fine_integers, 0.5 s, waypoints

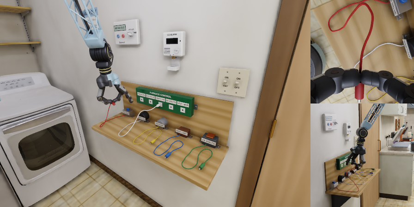R 517 492 180, 6 15 -99, 95 29 10, 0, tips 0 -15 158, 30 94 176, 0 6 161, -30 95 176. Camera 642 -366 504, 12 92 -38, 99 -15 -4
51692,49184,18007,-18315,-24899,-2384,0,0,-1454,15797,3034,9434,17617,0,645,16050,-3034,9463,17598

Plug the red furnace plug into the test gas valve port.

55157,45592,19127,-6900,-30357,-1050,0,0,-667,15381,3034,9417,17623,0,-648,15233,-3034,9533,17653
